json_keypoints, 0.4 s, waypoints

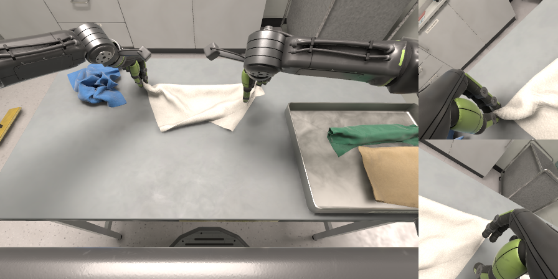R 516 -109 908, 1 0 -100, 97 -26 1, 42, tips 15 18 124, 24 75 125, 6 76 125, -10 40 66, -22 39 60. L 607 223 864, 0 0 -100, -99 15 0, 0, tips 15 -35 126, 27 -49 125, 6 -50 127, -10 -43 56, -22 -41 51. Base. Head 0 58. Camera 92 1 1327, 53 0 -85, 0 -100 0
{"right": {"points": [515.2, -109.4, 1028.5, 486.3, -101.1, 908.2, 546.5, -117.4, 908.7], "thumb": [15.2, 18.1, 124.1], "index": [23.8, 75.1, 125.3], "middle": [6.4, 75.8, 125.1], "ring": [-9.8, 40.1, 65.9], "little": [-21.6, 38.9, 59.9]}, "left": {"points": [606.6, 222.7, 984.3, 597.0, 224.1, 864.2, 616.7, 221.2, 864.3], "thumb": [14.9, -34.8, 125.7], "index": [26.9, -48.7, 125.2], "middle": [6.2, -50.1, 126.8], "ring": [-9.7, -43.3, 55.6], "little": [-21.9, -41.5, 50.9]}, "base": [0.0, 0.0, 0.000], "head": [0.000, 1.013]}

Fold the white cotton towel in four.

{"right": {"points": [477.8, -81.8, 1000.6, 450.7, -68.8, 880.3, 507.1, -95.1, 880.9], "thumb": [15.2, 18.2, 124.1], "index": [23.2, 75.7, 125.5], "middle": [6.8, 76.7, 125.1], "ring": [-9.8, 40.0, 66.0], "little": [-21.4, 39.0, 60.0]}, "left": {"points": [606.4, 222.6, 984.3, 596.9, 224.0, 864.3, 616.7, 221.1, 864.4], "thumb": [18.8, -68.5, 110.7], "index": [19.6, -35.4, 119.3], "middle": [4.6, -33.4, 117.3], "ring": [-9.8, -43.5, 55.4], "little": [-21.5, -41.5, 50.9]}, "base": [-0.1, -0.1, 0.000]}
